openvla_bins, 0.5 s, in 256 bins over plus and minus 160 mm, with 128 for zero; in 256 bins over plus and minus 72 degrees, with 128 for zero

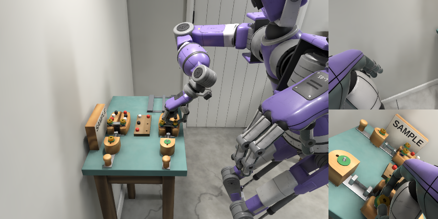R 43 58 904, 0 86 52, -100 3 -5, 6, tips 18 31 106, 19 61 108, 7 43 67, -10 40 60. L 172 67 353, 0 85 52, 99 -9 14, 96, tips 15 12 123, 21 -106 124, 4 -106 125, -13 -107 122. Base. Camera 573, 0 -85 -52

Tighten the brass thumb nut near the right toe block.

129 129 129 128 201 173 0 128 128 128 128 128 128 128 129 125 128 129 126 128 128 128 128 128 128 255 128 128 128 128 128 128 128 128 128 128 128 128 128 128 128
